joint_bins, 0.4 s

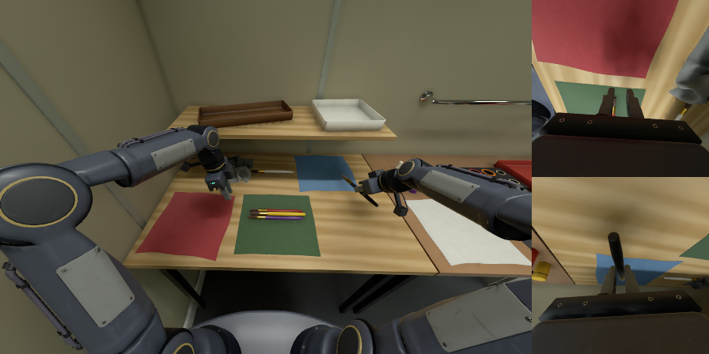R joints 26 8 9 102 1 33 -41, 513 -353 75, 57 13 -81, -25 97 -2, 14. L joints -3 25 15 86 -17 74 -69, 480 132 87, 0 -17 -99, 100 -2 0, 21. Torso joints 309. Base. Head 0 42. Camera 56 -1 549, 74 0 -67, 0 -100 0

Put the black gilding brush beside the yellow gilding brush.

116 117 139 137 120 163 112 27 128 128 128 128 128 128 128 48 128 128 128 128 128 128
